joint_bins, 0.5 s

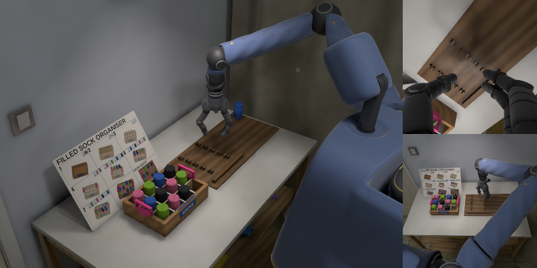R joints 113 32 -121 100 -69 16 -77, 793 -198 923, -1 0 -100, -61 -79 0, 55, tips 0 -39 177, 15 38 178, -15 37 178. Torso joints 646. Base. Camera -331 873 1960, 62 -55 -56, -66 -75 0

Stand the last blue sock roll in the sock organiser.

129 141 113 93 128 138 83 91 128 128 128 128 128 128 128 128 128 129 128 128 128
